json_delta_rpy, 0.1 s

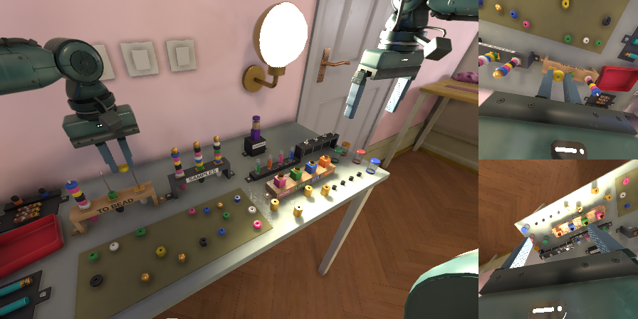R 439 -444 1032, 0 0 -100, 0 100 0, 110. L 523 118 939, 1 -1 -100, -25 97 -1, 22. Base. Camera 113 -26 1208, 77 -24 -59, -30 -96 0

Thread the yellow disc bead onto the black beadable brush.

{"left": {"position": {"x": 7.4, "y": 15.6, "z": 3.8}, "grip": 0.00}}
